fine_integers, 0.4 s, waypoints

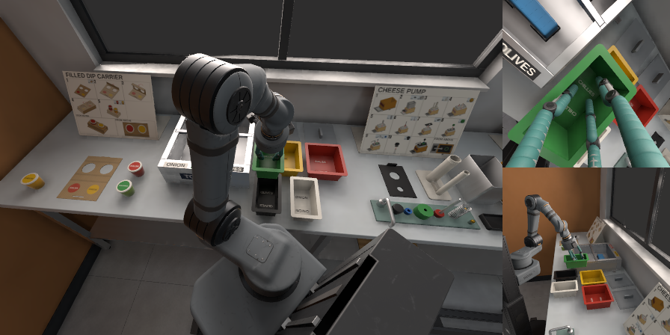R 341 -280 156, 25 -27 -93, 63 -68 37, 54. Base. Head -42 52. Camera -4 118 740, 46 -41 -79, -67 -74 0
34054,-27974,15633,25930,10208,1968,5393,0,0,0,-7338,9033

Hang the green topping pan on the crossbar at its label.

42795,-23928,16005,25929,10197,1984,5666,-16,-15,0,-7360,9039
